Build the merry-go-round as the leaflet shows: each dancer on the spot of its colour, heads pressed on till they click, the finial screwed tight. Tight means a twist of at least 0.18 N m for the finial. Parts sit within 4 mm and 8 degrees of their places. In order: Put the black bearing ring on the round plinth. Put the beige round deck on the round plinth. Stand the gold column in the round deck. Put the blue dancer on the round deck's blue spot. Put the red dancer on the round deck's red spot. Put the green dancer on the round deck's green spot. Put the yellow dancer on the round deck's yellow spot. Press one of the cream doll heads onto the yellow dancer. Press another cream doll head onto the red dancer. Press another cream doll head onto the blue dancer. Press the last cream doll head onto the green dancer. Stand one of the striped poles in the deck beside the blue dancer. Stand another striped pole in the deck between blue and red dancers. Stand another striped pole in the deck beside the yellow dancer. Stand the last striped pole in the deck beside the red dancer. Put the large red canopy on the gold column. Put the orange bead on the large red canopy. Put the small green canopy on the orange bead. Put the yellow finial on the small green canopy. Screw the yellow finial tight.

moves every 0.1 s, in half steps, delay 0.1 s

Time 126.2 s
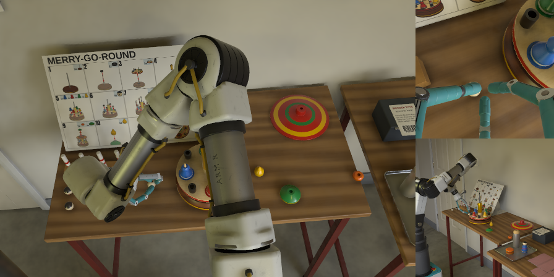C554 R453733382529586543567514427010t500487699i509505699m491505699e499609364

Rt500494500i496498499
Rt500494500m502499499
Rt500494501
Rt500493501
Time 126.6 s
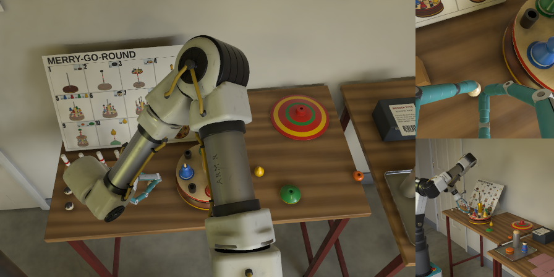C554 R453733382529586543567514427009t500479699i505502698m495502698e499609364

Rt500494500
Rt500495500
Rt500494500
Rt500494500
